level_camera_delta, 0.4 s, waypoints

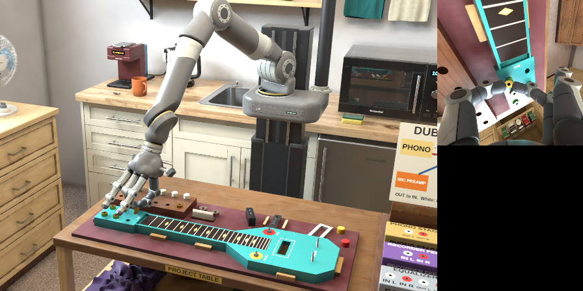R -234 748 1440, -25 92 -29, -56 -38 -74, 10, tips 0 -20 158, 30 101 174, 0 14 160, -30 100 175. Base. Camera 809, 1 35 94, 100 -2 0

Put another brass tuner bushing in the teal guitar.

R498504497519500486490t500503499i500506495m500494497r500500500 B500500500
